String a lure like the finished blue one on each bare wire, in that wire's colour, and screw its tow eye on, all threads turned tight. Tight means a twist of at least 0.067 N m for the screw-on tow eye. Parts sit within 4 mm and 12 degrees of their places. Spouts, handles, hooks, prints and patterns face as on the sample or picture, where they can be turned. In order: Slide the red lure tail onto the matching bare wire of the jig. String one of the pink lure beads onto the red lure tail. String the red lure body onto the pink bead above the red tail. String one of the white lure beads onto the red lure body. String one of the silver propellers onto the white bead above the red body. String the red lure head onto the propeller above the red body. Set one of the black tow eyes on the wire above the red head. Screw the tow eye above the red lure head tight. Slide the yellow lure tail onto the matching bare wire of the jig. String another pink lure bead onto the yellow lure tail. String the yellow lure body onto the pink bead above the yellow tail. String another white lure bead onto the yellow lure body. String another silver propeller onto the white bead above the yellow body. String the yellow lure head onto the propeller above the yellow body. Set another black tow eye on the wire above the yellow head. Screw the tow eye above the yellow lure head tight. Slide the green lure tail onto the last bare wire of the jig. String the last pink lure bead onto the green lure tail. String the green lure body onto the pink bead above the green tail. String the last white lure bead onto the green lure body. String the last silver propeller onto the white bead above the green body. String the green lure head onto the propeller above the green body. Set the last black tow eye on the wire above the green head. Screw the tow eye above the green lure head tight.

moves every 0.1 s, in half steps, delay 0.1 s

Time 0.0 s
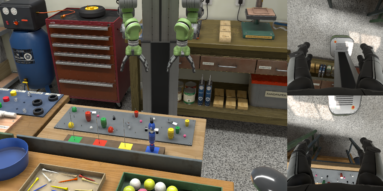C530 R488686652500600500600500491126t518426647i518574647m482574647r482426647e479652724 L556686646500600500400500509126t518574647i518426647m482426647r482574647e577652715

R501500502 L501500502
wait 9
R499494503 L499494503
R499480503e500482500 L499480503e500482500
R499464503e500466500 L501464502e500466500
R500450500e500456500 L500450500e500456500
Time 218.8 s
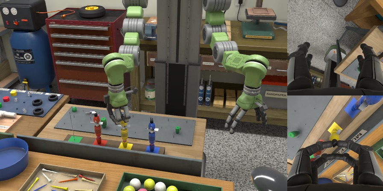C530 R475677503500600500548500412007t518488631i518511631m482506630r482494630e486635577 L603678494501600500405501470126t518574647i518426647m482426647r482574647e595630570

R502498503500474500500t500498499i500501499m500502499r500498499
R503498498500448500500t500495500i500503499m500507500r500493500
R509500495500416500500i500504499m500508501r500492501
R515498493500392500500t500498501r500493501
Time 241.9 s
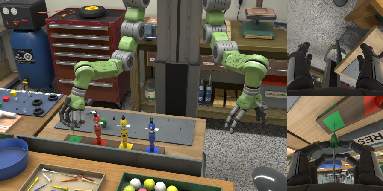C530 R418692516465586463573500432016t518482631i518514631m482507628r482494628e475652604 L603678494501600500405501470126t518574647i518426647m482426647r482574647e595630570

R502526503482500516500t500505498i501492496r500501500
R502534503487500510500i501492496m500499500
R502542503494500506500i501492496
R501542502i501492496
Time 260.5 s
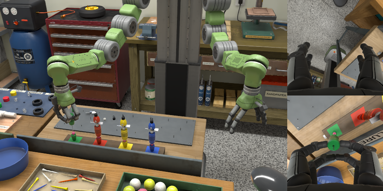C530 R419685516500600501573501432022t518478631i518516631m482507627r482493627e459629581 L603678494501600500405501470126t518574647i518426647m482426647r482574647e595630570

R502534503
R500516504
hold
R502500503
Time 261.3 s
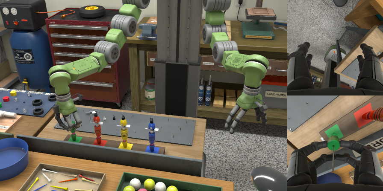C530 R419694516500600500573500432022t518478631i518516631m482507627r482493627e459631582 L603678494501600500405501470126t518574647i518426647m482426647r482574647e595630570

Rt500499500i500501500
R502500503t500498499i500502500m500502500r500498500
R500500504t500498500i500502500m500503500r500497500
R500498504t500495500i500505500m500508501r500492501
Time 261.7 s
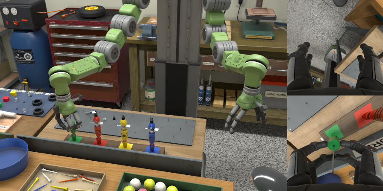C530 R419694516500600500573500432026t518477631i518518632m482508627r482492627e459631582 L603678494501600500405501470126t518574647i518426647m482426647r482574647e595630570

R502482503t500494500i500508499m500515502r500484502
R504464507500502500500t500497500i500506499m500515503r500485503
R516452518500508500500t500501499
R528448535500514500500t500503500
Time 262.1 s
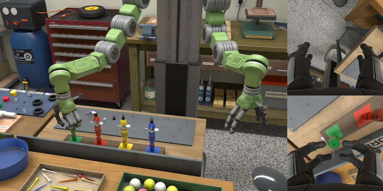C530 R419691516500600500573500432038t518471631i518525631m482520629r482480629e460631583 L603678494501600500405501470126t518574647i518426647m482426647r482574647e595630570

R546464556500522500500r500498501
R557488575502526499500m500501500
R564522590502530499500r500499500
R560548595502534499500
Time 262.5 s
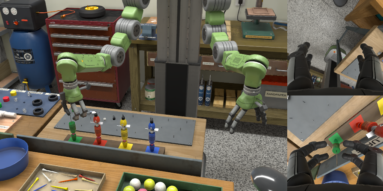C530 R427684526500600499563499422036t518474631i518526631m482525630r482475631e466641592 L603678494501600500405501470126t518574647i518426647m482426647r482574647e595630570

R552570597502536499500m500501500
R541580594502536499500
R536584590502534499500
R535580584502532499500
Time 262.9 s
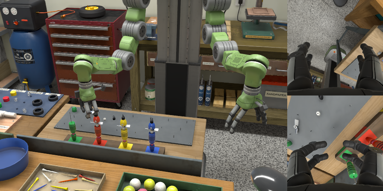C530 R438696546499600499542499409036t518474631i518526631m482526630r482474630e477655610 L603678494501600500405501470126t518574647i518426647m482426647r482574647e595630569

R531570575502528499500
R526558562502522499500
R520542544502516499500
R513528529500510500500
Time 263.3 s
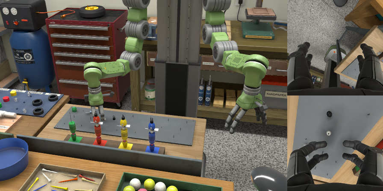C530 R444711561500600500523500403036t518474631i518526631m482526630r482474630e485662625 L603678494501600500405501470126t518574647i518426647m482426647r482574647e595630569

R508514516
R505508511
R501502506
hold
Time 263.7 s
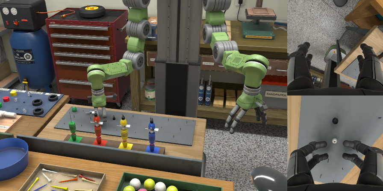C530 R446715565500600500518500402036t518474631i518526631m482526630r482474630e488663629 L603678494501600500405501470126t518574647i518426647m482426647r482574647e595630569

hold
hold
R501500502
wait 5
R498500501
hold
hold
hold
R500510500t500505500i500495500m500495500r500505500
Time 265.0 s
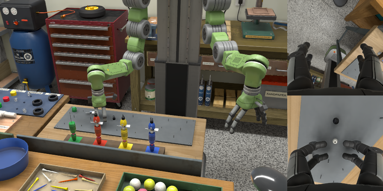C530 R446716565500600500518500402036t518474631i518526631m482526630r482474630e488663629 L603678494501600500405501470126t518574647i518426647m482426647r482574647e595630569

R500518500
R500518500i500495500
R501510502t500503500i500495500m500495500r500505500
Ri500495500m500495500r500505500
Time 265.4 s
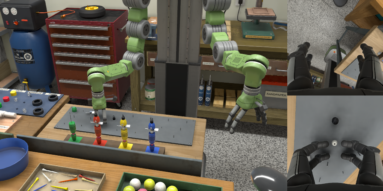C530 R446719565500600500518500402026t518479631i518521631m482522630r482479630e488663629 L603678494501600500405501470126t518574647i518426647m482426647r482574647e595630569

Rt500502500i500495500r500505500
Rt500503500i500495500m500495500r500505500
Rt500503500i500495500m500495500r500505500
Rt500504500i500495500r500505500
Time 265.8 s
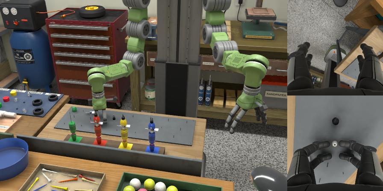C530 R446719565500600500518500402018t518482631i518515631m482516630r482485630e488663629 L603678494501600500405501470126t518574647i518426647m482426647r482574647e595630569

Rt500504500i500495500m500495500r500505500
Rt500504500i500495500m500495500r500505500
Rt500499500i500499500r500505500
Rm500495500r500505500
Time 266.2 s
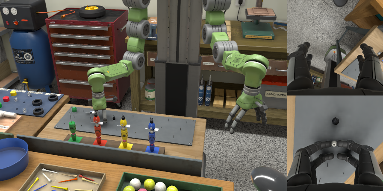C530 R446719565500600500518500402010t518485631i518511631m482511630r482490630e488663629 L603678494501600500405501470126t518574647i518426647m482426647r482574647e595630569

Ri500500499m500495500r500505500
Rm500495500
Rt500503499i500497499m500499499r500502499
Rt500506498i500494497m500496497r500504497
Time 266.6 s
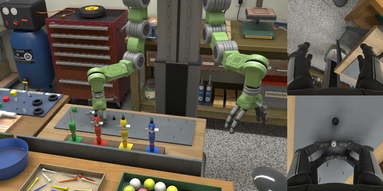C530 R446719565500600500518500402012t518484631i518511631m482507631r482494631e488663629 L603678494501600500405501470126t518574647i518426647m482426647r482574647e595630569

R498498501t500507497i500491496m500494495r500507495
R499484498i500491495m500493495r500507495
R497464495t501506497i500490496m500492496r500508496
R490438483500492500500i500491496
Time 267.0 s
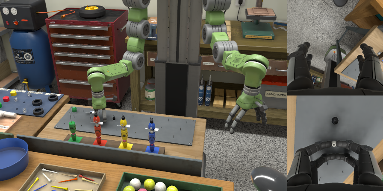C530 R446717564500600500518500402008t518486630i518510630m482507629r482495630e488663629 L603678494501600500405501470126t518574647i518426647m482426647r482574647e595630569

R480416468500484500500
R471400452500476500500
R464394440500474500500
R461394432502472499500
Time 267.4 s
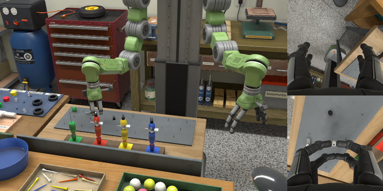C530 R441700557500600499530500405007t519486631i518509631m482506630r482495630e483659621 L603678494501600500405501470126t518574647i518426647m482426647r482574647e595630569

R458394427502472499500
R456400424500472500500
R454408420498472501500
R451426415500472500500
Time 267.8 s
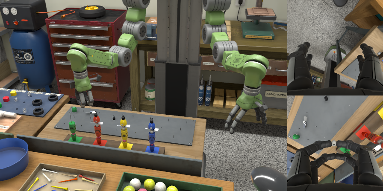C530 R432679541500600500548500413007t519486631i518509631m482506630r482495630e472646604 L603678494501600500405501470126t518574647i518426647m482426647r482574647e595630569

R449446412500474500500
R452476417498476501500
R456498428498480501500
R469512449497488499500
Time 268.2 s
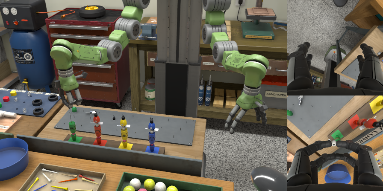C530 R422670523500600501564501423007t519486631i518509631m482506630r482495630e462631587 L603678494501600500405501470126t518574647i518426647m482426647r482574647e595630570

R480516468496494500500
R491516489497498502500
R497512499
hold
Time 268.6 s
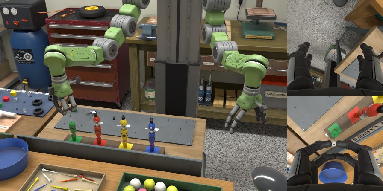C530 R418673516500600500567500426007t519486631i518509631m482506630r482495630e458626581 L603678494501600500405501470126t518574647i518426647m482426647r482574647e595630570

R501502502
Ri501491495r500508495
Ri501491495
Ri501491495
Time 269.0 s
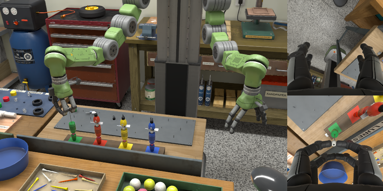C530 R418674516500600500567500426007t519486631i518509630m482506630r482495630e458627581 L603678494501600500405501470126t518574647i518426647m482426647r482574647e595630570

Ri502491495
Ri502491495
Ri502491495
R503498505i502491495
Ri502491495
Ri502491495
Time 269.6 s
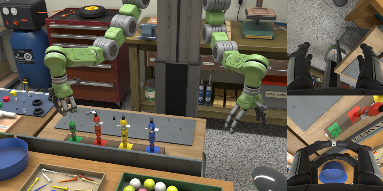C530 R418674516500600500567500426007t519486631i518509630m482506630r482495630e458627581 L603678494501600500405501470126t518574647i518426647m482426647r482574647e595630570

Ri502491495
Ri502491495
Ri502491495
R502498503i502491495
R504500502i502491495
R503508501i502491495
R503516501i502491495
R502524503i503491495
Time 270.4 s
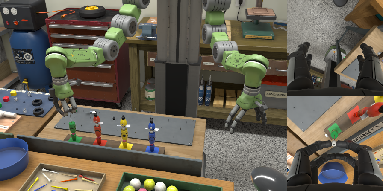C530 R418675516500600500567500426007t519486631i518509630m482506630r482495630e458627581 L603678494501600500405501470126t518574647i518426647m482426647r482574647e595630570

R502532503i503491495
R500540504i503491495
R502546503i503491495
R502542503i503491495
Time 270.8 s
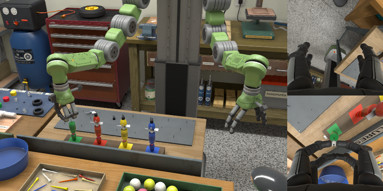C530 R418683516500600500567500426007t519486631i518509630m482506630r482495630e459629582 L603678494501600500405501470126t518574647i518426647m482426647r482574647e595630570

R502532503t499506497i503491495
R502518503i503491495
R501506502i503491495
R501500502i503491495
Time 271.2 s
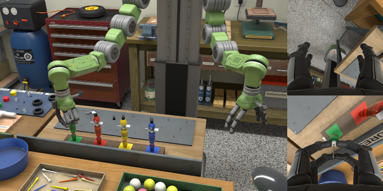C530 R418689516500600500567500426007t518486631i518509630m482506630r482495630e459631582 L603678494501600500405501470126t518574647i518426647m482426647r482574647e595630570

Ri503491495
Ri503491495
Rt500503499i502495498m500496498r500504498
R500500504t501500500i500499500m500499500r500501500
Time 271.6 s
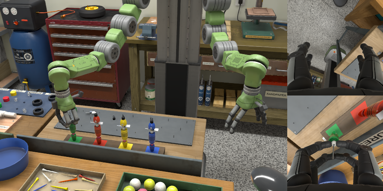C530 R418689516500600500567500426007t518486631i518509630m482506630r482495630e459631582 L603678494501600500405501470126t518574647i518426647m482426647r482574647e595630570

Rt500499500i500501500m500501500r500499500
R502500503t500498500i500502500m500502500r500498500
R501500502t500498499i500502499m500502499r500498499
R501502502t500497499i500503499m500503499r500497499
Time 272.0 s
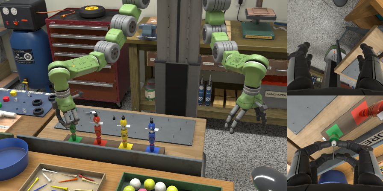C530 R418689516500600500567500426011t518484631i518511631m482508631r482493631e459631582 L603678494501600500405501470126t518574647i518426647m482426647r482574647e595630570

R502492503t500495499i500507499m500509500r500489500
R502474503t500497500i500506500
R502446508500506500500t500501500
R507422515500516500500t500502500m500503500
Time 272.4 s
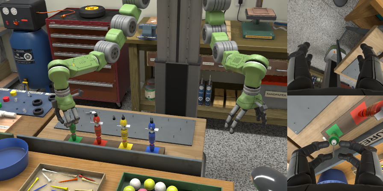C530 R418686516500600500567500425021t518480631i518517630m482516630r482484630e459631582 L603678494501600500405501470126t518574647i518426647m482426647r482574647e595630570

R516418530500524500500
R524428544500526500500m500501500
R534456559502528499500
R538488575502530499500
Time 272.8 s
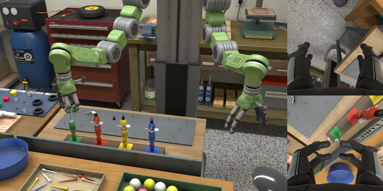C530 R422671522499600499554499416020t518482630i518518630m482518630r482482631e461632585 L603678494501600500405501470126t518574647i518426647m482426647r482574647e595630570

R534522591502532499500
R524550605502536499500
R513572609503540498500
R503584606502542496500
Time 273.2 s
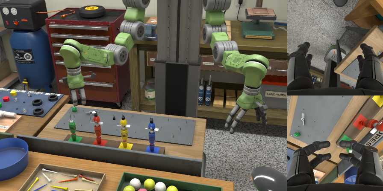C530 R428677541499600499532499405020t518482630i518518630m482518630r482482631e468642599 L603678494501600500405501470126t518574647i518426647m482426647r482574647e595630570

R496588601502542499500
R494590597502540499500
R494590597502540499500
R494586595500538500500
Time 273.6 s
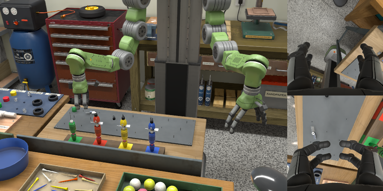C530 R427695562500600500503500400020t518482630i518518630m482518630r482482631e474656615 L603678494501600500405501470126t518574647i518426647m482426647r482574647e595630569

R496578586501536502500
R499566575501530502500
R501550560500524500500
R500534542500516500500
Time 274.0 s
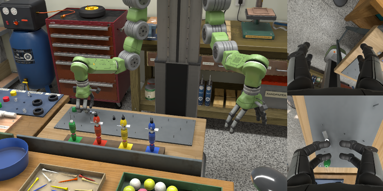C530 R426711578500600500479500402020t518482630i518518630m482518630r482482631e482662628 L603678494501600500405501470126t518574647i518426647m482426647r482574647e595630569

R500522528
R500512516
R502506511
hold
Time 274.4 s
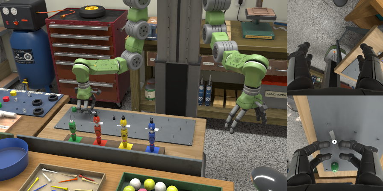C530 R426715583500600500474500403020t518482630i518518630m482518630r482482631e485663632 L603678494501600500405501470126t518574647i518426647m482426647r482574647e595630569

hold
hold
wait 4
R500500500
hold
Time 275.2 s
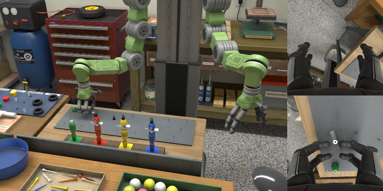C530 R426715584500600500474500403020t518482630i518518630m482518630r482482631e485663632 L603678494501600500405501470126t518574647i518426647m482426647r482574647e595630569

R500500500
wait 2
R501510502t500503500i500497500m500498500r500503500
R500520500500502500500t500505500i500495500m500495500r500505500
R500520500t500505500r500505500
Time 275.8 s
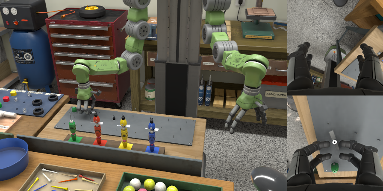C530 R426716583500600500474500403019t518482630i518518630m482518630r482482631e485663632 L603678494501600500405501470126t518574647i518426647m482426647r482574647e595630569

R498510501t500504500i500495500m500495500r500505500
R501504502t500503500i500495500m500495500r500505500
Rt501500500i500498500m500495500r500505500
Rt500498500i500501500m500495500r500505500
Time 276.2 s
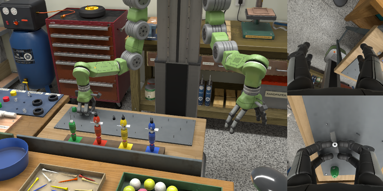C530 R426719583500600500473500404009t518487631i518512631m482512630r482488631e485664632 L603678494501600500405501470126t518574647i518426647m482426647r482574647e595630569

Rm500495500r500505500
Rm500495500r500505500
Rt500503499i500496499m500498499r500502499
Rt500505498i500493497m500496497r500505497
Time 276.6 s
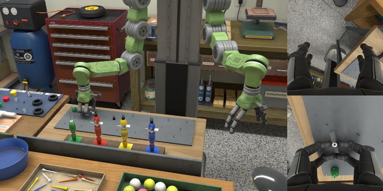C530 R426719583500600500473500404012t518486631i518513631m482507631r482493631e485664632 L603678494501600500405501470126t518574647i518426647m482426647r482574647e595630569

R499496503t500503500i500498500m500497499r500503499
R499482498t500502500i500499499m500497499r500503499
R499462491t500503498i500495497m500494497r500506497
R498436473500502500500t500505496i500491495m500491494r500509494
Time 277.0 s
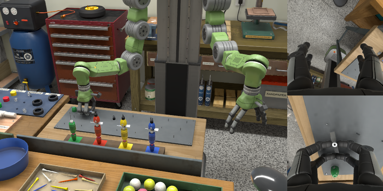C530 R426718583500600500473500404008t518487631i518512631m482507631r482494631e485664632 L603678494501600500405501470126t518574647i518426647m482426647r482574647e595630569

R493416453500504500500t500505497m500491495
R489402432500506500500t500505498m500491495r500509495
R488398418500508500500
R486398411500510500500
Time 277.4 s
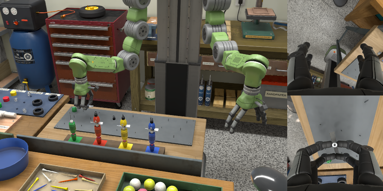C530 R424702574500600500471500404007t518488630i518511630m482506630r482494630e479661625 L603678494501600500405501470126t518574647i518426647m482426647r482574647e595630569

R485400406499510498500
R486406403499508498500
R486412401500508500500
R487424393498508501500
